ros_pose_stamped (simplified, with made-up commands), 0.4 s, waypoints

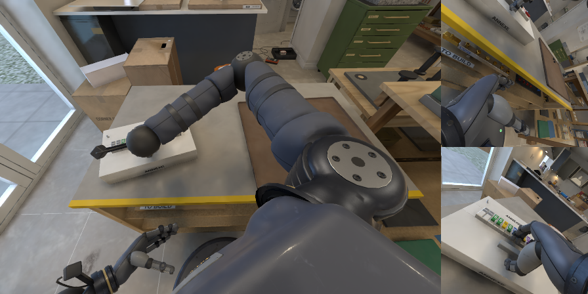R 540 -100 80, 20 2 -98, 93 -33 18, 43, tips 15 16 123, 23 75 125, 6 72 124, -10 40 63, -22 40 57. L 236 9 23, -60 -78 -18, -77 49 42, 96, tips 15 12 123, 21 -106 124, 4 -106 125, -13 -107 122, -28 -104 102. Base. Head -43 53. Camera 104 -50 545, 45 -41 -79, -68 -73 0
right_pose: {position: {x: 0.5404, y: -0.0995, z: 0.0799}, orientation: {x: 0.812, y: 0.575, z: 0.087, w: 0.048}}
right_gripper: {position: 0.0428}
right_thumb: {thumb_x: 0.0152, thumb_y: 0.0160, thumb_z: 0.1231}
right_index: {index_x: 0.0235, index_y: 0.0751, index_z: 0.1253}
right_middle: {middle_x: 0.0062, middle_y: 0.0724, middle_z: 0.1244}
right_ring: {ring_x: -0.0097, ring_y: 0.0404, ring_z: 0.0627}
right_little: {little_x: -0.0217, little_y: 0.0397, little_z: 0.0566}
left_pose: {position: {x: 0.2356, y: 0.0094, z: 0.0234}, orientation: {x: 0.482, y: -0.598, z: 0.152, w: 0.623}}
left_gripper: {position: 0.0960}
left_thumb: {thumb_x: 0.0151, thumb_y: 0.0120, thumb_z: 0.1231}
left_index: {index_x: 0.0211, index_y: -0.1057, index_z: 0.1242}
left_middle: {middle_x: 0.0040, middle_y: -0.1062, middle_z: 0.1253}
left_ring: {ring_x: -0.0125, ring_y: -0.1069, ring_z: 0.1215}
left_little: {little_x: -0.0281, little_y: -0.1044, little_z: 0.1022}
base: {forward: 0.0000, left: 0.0000, turn_left: 0.000}
head: {pan: -0.748, tilt: 0.919}

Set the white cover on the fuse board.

right_pose: {position: {x: 0.5302, y: -0.1306, z: 0.1038}, orientation: {x: 0.813, y: 0.574, z: 0.086, w: 0.051}}
right_gripper: {position: 0.0451}
right_thumb: {thumb_x: 0.0147, thumb_y: 0.0165, thumb_z: 0.1250}
right_index: {index_x: 0.0235, index_y: 0.0738, index_z: 0.1253}
right_middle: {middle_x: 0.0063, middle_y: 0.0752, middle_z: 0.1253}
right_ring: {ring_x: -0.0097, ring_y: 0.0404, ring_z: 0.0652}
right_little: {little_x: -0.0217, little_y: 0.0397, little_z: 0.0594}
left_pose: {position: {x: 0.2359, y: 0.0090, z: 0.0233}, orientation: {x: 0.480, y: -0.601, z: 0.151, w: 0.621}}
head: {pan: -0.747, tilt: 0.919}
